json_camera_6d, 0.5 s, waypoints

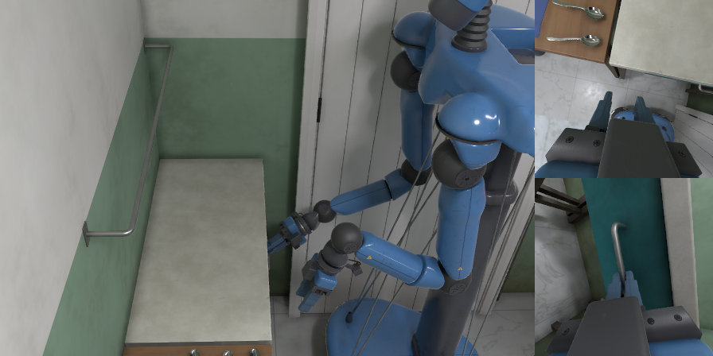R 1 233 1857, -83 56 2, -47 -68 -56, 10. L 93 313 1459, -43 76 49, -7 -57 82, 41. Base. Camera 2014, 2 -79 -62
{"right": {"position": [0.001, 0.233, 1.857], "rotation": [0.296, 0.475, -0.829, -0.470, -0.683, -0.560], "gripper": 0.010}, "left": {"position": [0.093, 0.313, 1.459], "rotation": [-0.903, -0.317, -0.292, -0.067, -0.566, 0.822], "gripper": 0.041}, "base": [0.000, 0.000, 0.000]}

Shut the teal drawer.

{"right": {"position": [-0.018, 0.232, 1.857], "rotation": [0.291, 0.480, -0.828, -0.453, -0.693, -0.561], "gripper": 0.006}, "left": {"position": [0.093, 0.313, 1.459], "rotation": [-0.903, -0.316, -0.291, -0.067, -0.566, 0.822], "gripper": 0.041}, "base": [0.000, 0.000, 0.000]}
